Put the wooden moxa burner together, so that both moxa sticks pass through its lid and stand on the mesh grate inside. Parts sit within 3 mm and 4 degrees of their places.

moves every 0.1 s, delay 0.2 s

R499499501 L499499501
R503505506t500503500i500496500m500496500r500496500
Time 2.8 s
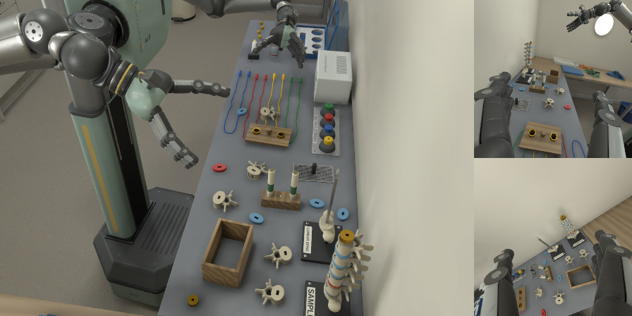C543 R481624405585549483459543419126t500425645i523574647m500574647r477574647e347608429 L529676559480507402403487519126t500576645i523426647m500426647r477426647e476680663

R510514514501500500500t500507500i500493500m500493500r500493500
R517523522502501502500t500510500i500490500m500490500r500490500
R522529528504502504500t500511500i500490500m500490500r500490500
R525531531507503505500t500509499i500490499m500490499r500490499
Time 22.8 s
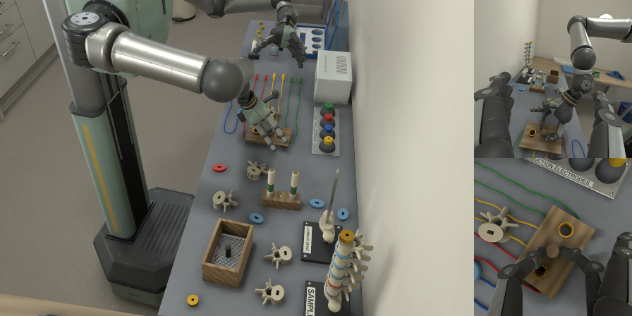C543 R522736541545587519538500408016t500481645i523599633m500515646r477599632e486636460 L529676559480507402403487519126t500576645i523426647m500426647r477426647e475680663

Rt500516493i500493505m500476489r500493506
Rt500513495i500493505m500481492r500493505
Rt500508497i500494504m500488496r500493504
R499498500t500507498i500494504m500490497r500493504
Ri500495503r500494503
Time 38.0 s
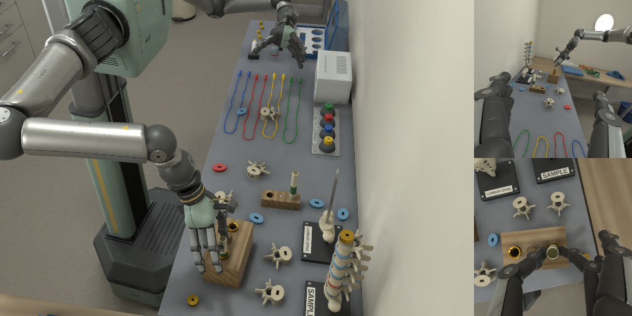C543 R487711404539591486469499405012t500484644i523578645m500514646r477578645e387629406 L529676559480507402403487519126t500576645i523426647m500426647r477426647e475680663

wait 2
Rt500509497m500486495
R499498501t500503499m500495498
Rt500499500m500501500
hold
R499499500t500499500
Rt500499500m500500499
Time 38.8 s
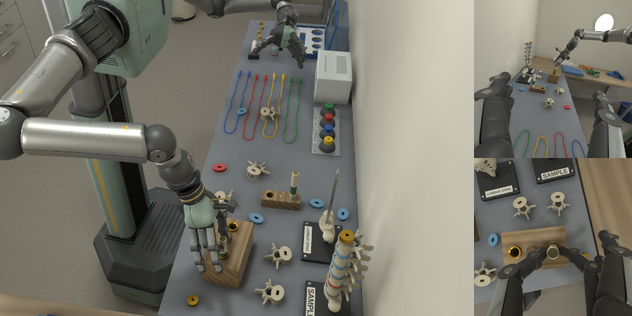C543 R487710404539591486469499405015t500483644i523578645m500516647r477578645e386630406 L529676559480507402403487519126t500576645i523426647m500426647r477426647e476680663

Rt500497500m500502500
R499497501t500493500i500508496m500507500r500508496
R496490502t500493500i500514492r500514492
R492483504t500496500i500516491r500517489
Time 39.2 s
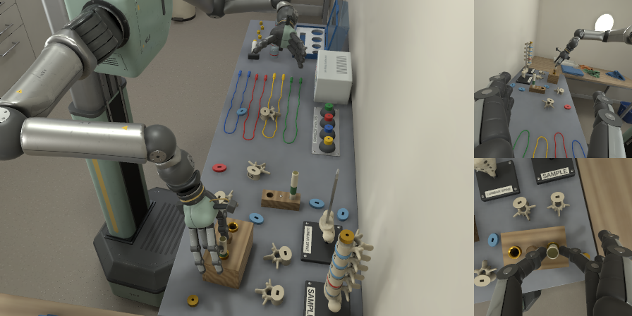C543 R487710404539591486469499405018t500481645i523578645m500517646r477578645e386630406 L529676559480507402403487519126t500576645i523426647m500426647r477426647e475680663

R489478507i500513491r500516489
R490475510i500511491r500511491
R498478520500499500500i500505496r500507494
R507485530i500508493r500504497
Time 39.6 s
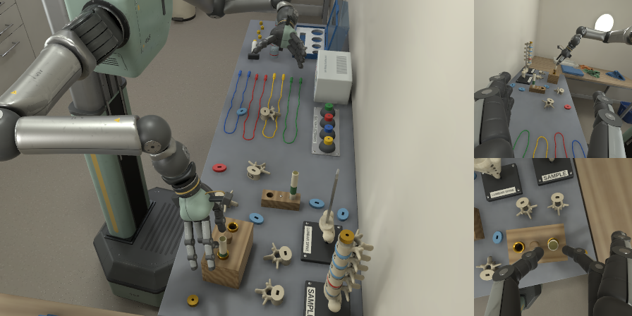C543 R483703406539591486469499405029t500476645i523596635m500523647r477597634e382631408 L529676559480507402403487519126t500576645i523426647m500426647r477426647e475680663

R517491537500499500500
R524494542500498500500i500504496r500501499
R527496543501498500500i500503497
R527498541501498500500i500504497
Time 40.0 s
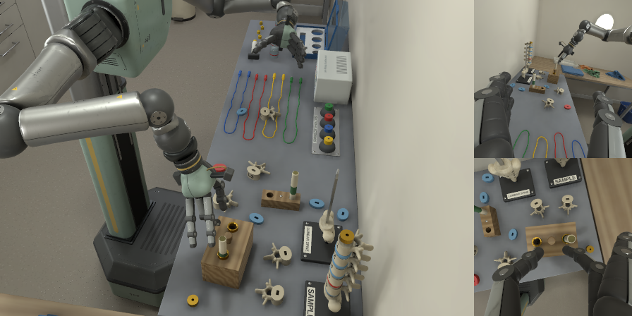C543 R488697420540591487470499404029t500476645i523600631m500523647r477603629e394624405 L529676559480507402403487519126t500576645i523426647m500426647r477426647e476680663

R529500540500498499500r500504497
R530501539500498499500i500503497r500504496
R531503538501498499500i500501499
R532504537501497499500r500504497
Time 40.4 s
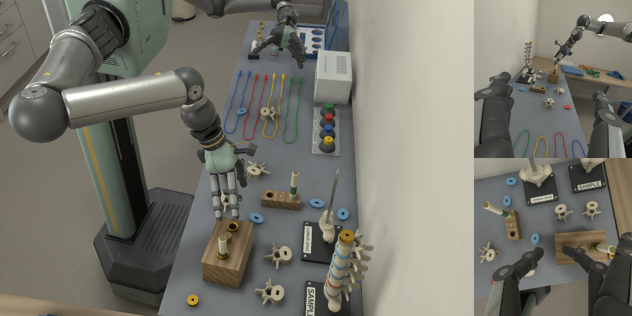C543 R501697438540591488473499404029t500476645i523602629m500523647r477600632e416615406 L529676559480507402403487519126t500576645i523426647m500426647r477426647e475680663

R533506536
R533507533500498500500
R533508530r500501499
R532509526500499499500
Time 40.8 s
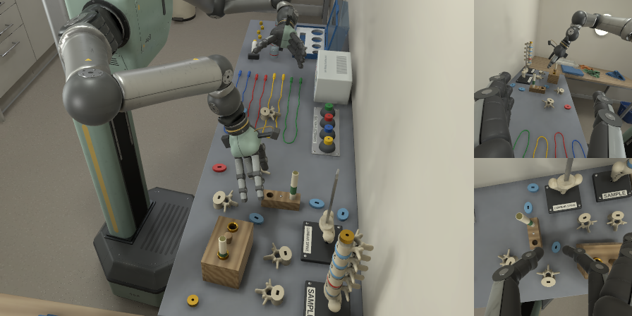C543 R516699454541591490476500403029t500476645i523603629m500523647r477602629e439611413 L529676559480507402403487519126t500576645i523426647m500426647r477426647e475680663

R526509518500499499500
R519508511
R509504506
hold
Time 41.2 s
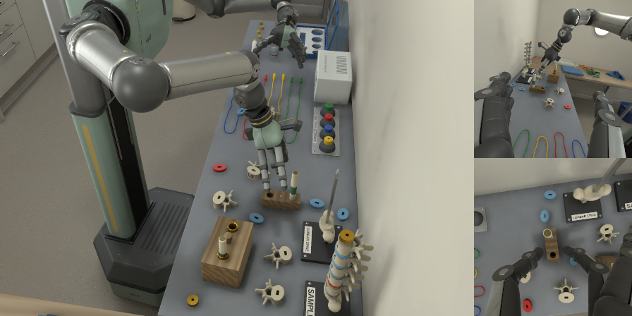C543 R529704464541591490478500402029t500476645i523603629m500523647r477603629e454612420 L530676559480507402403487519126t500576645i523426647m500426647r477426647e475680663

R499499500
hold
R499500499
R501505498
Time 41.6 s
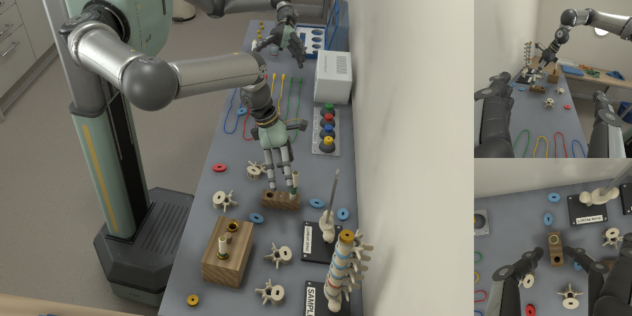C543 R531704465541591491478500402029t500476645i523603629m500523647r477603629e454612421 L529676559480507402403487519126t500576645i523426647m500426647r477426647e475680663

R504511497t500501500m500498500
R507517497t500504500m500495500
R508518498
R506516498t500504500m500495500e507507504
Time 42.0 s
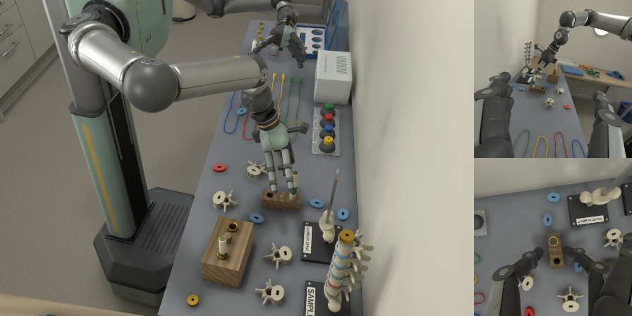C543 R533708464541591491478500402028t500476645i523603629m500522647r477603629e456615421 L529676559480507402403487519126t500576645i523426647m500426647r477426647e475680663

R504512498t500504500m500495500
R502506499t500504500m500495500
Rt500504500m500495500
Rt500504500m500498500
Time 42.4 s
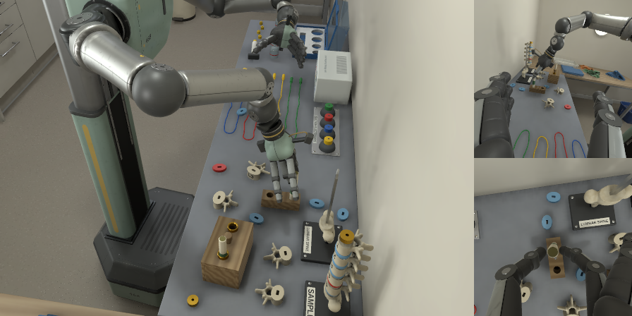C543 R536715463541591491478500402018t500481645i523603629m500516647r477603629e458617422 L529676559480507402403487519126t500576645i523426647m500426647r477426647e475680663

Rt500503499i500498501m500493497r500499501
Rt500507497i500494505m500486494r500495505
Rt500511495i500494505m500480491r500494505
Ri500494505m500482492r500494505
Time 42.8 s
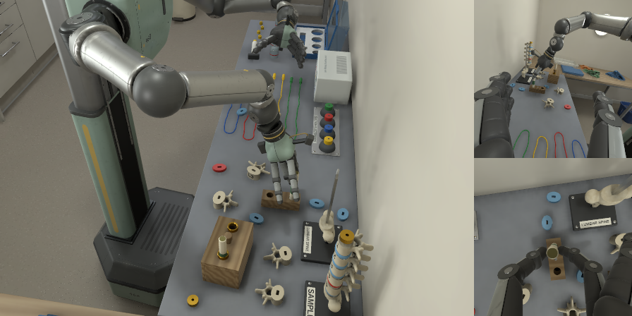C543 R536715463541591491478500402014t500482645i523601630m500515647r477602629e458618422 L529676559480507402403487519126t500576645i523426647m500426647r477426647e475680663

Rt500512495i500494505m500481492r500492506
Ri500493505r500495504
R499497500i500493504r500496502
R499494500i500493504r500499501
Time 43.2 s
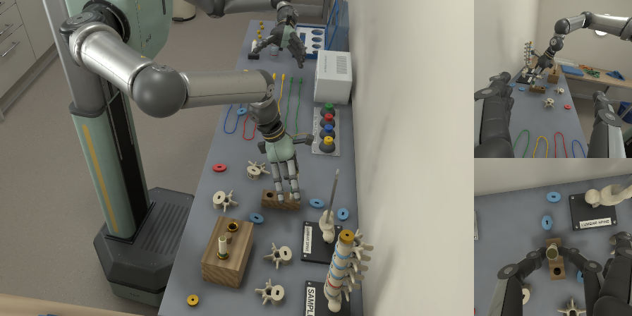C543 R536715463541591491478500402012t500483644i523595636m500513646r477591638e458617422 L529676559480507402403487519126t500576645i523426647m500426647r477426647e475680663

R499490500i500493504
R498487500i500493504r500496502
R499482500i500493504r500498501
R499478500i500493503r500498501
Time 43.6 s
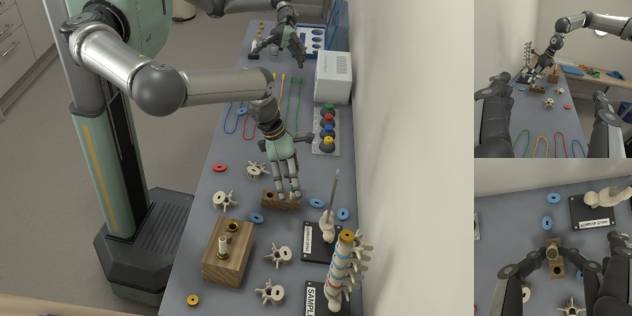C543 R536712463541591491478500402012t500483644i523586641m500513646r477589640e457616422 L529676559480507402403487519126t500576645i523426647m500426647r477426647e475680663

R495476497r500497502
R491476493500501500500
R481476484500506500500
R471477475500511500500i500500501r500499500
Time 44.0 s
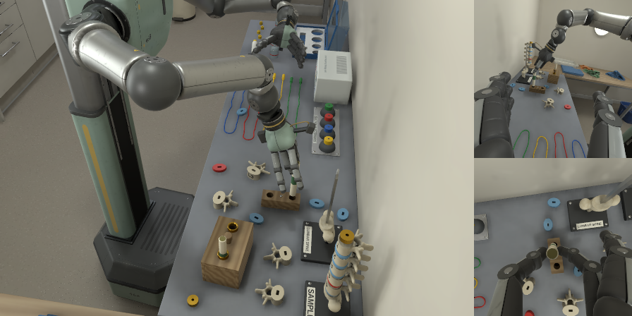C543 R535703462541591491478500402012t500483644i523578644m500513646r477585642e454611421 L530676559480507402403487519126t500576645i523426647m500426647r477426647e475680663

R466479471500515500500e472490486
R465483470500517500500e474491489
R465486470500517500500i500499500r500498501e474493490
R465488469500517500500e472490491
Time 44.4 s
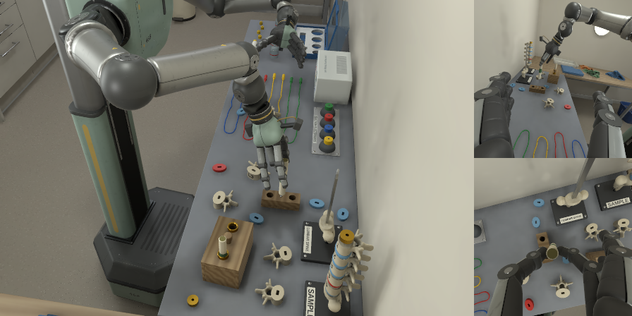C543 R523693452540590484461501408012t500483644i523579645m500513646r477583643e441607415 L529676559480507402403487519126t500576645i523426647m500426647r477426647e475680663

R465490469500517501500r500496502e473492492
R464491470500517501500e473493493
R465494470500516501500e473495494
R468497472499513500500e471502492
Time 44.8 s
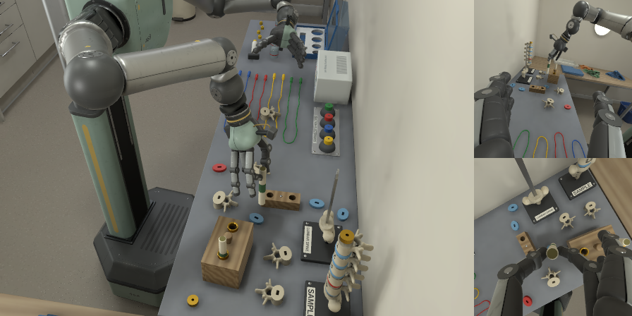C543 R507688438534591475439501421012t500483644i523577645m500513646r477581644e428604410 L529676559480507402403487519126t500576645i523426647m500426647r477426647e475680663

R474500478499508500500
R480501484
R489500491500501501500
hold
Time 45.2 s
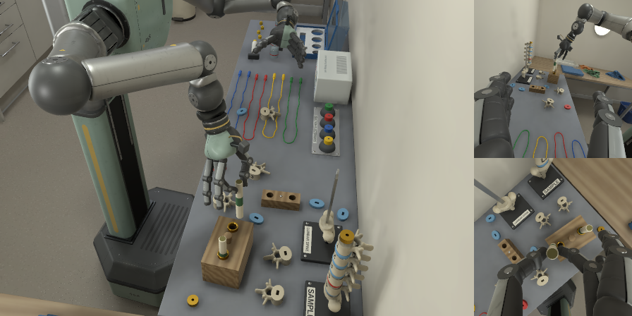C543 R494688427530590469427501432012t500483644i523578645m500513646r477580645e415607407 L529676559480507402403487519126t500576645i523426647m500426647r477426647e475680663

hold
hold
R499506501499500501500
R498512501
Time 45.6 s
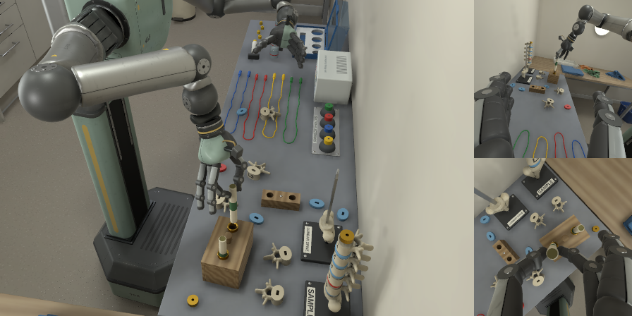C543 R493688425529591469426500432012t500483644i523578645m500513646r477580645e415607407 L529676559480507402403487519126t500576645i523426647m500426647r477426647e475680663

R499510501
R499505501
R499504500
R499506500
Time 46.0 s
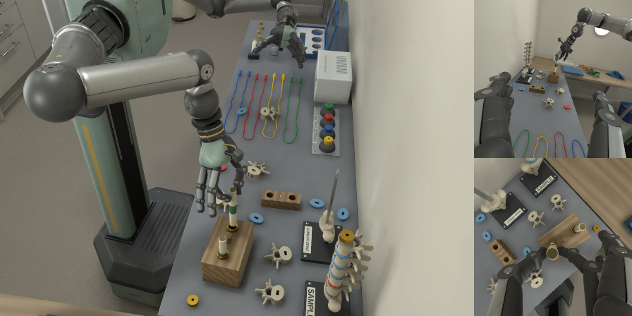C543 R493692425528591468426499432012t500483644i523578645m500513646r477580645e417608407 L529676559480507402403487519126t500576645i523426647m500426647r477426647e475680663

R499511500
R499517500
R499524500
R499527501e508506500
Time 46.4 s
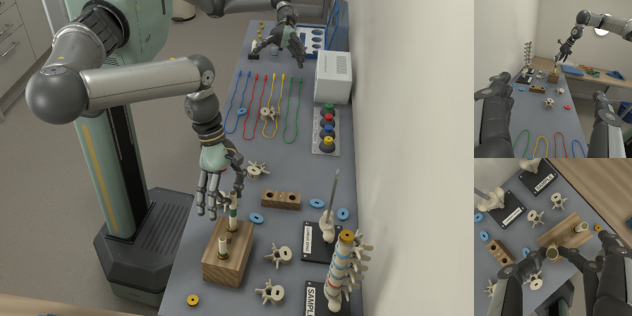C543 R493696425528591468426499432012t500483644i523578645m500513646r477580645e418610407 L529676559480507402403487519126t500576645i523426647m500426647r477426647e475680663

R498525501
R499520500
R499515500
R499508501
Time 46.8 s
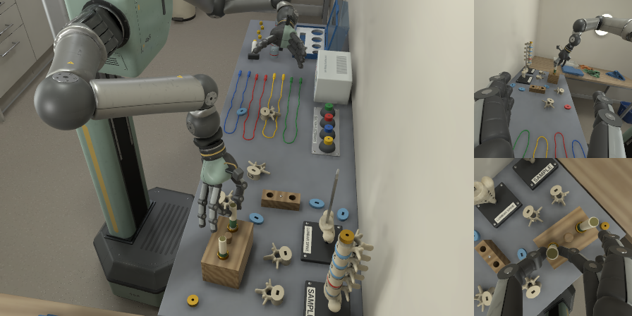C543 R493707425527591468426499433012t500483644i523578645m500513646r477579645e420613407 L529676559480507402403487519126t500576645i523426647m500426647r477426647e475680663

R499502501
hold
hold
Rt500506498m500490496
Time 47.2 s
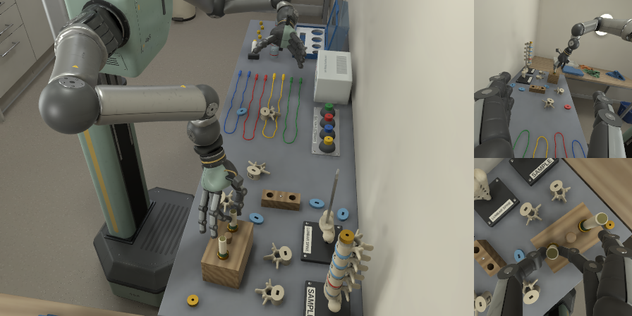C543 R493711425528591468426499433012t500483644i523578645m500513646r477579645e421614407 L529676559480507402403487519126t500576645i523426647m500426647r477426647e475680663

Rt500501500m500499500
R499498500t500499500m500501500
hold
Rt500499500m500500499
